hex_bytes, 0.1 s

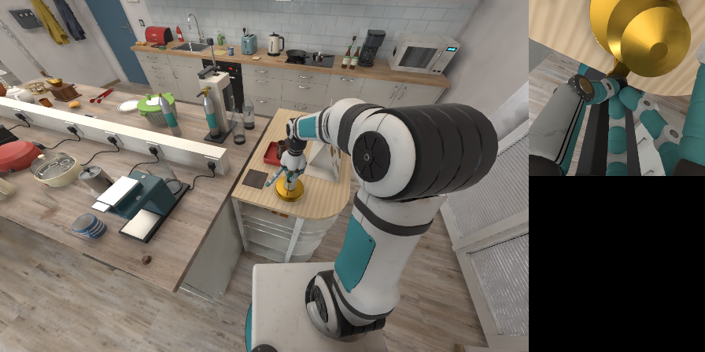R 116 594 506, 0 100 3, 72 2 -69, 3, tips 0 -10 146, 112 -36 130, 8 6 146, -5 8 146, -112 -36 130. Base. Camera 777, 0 76 65, 100 0 0

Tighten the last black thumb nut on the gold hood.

8047FB7DF7FC80B991EDF800800800800800800800800800800800800800800800800800800
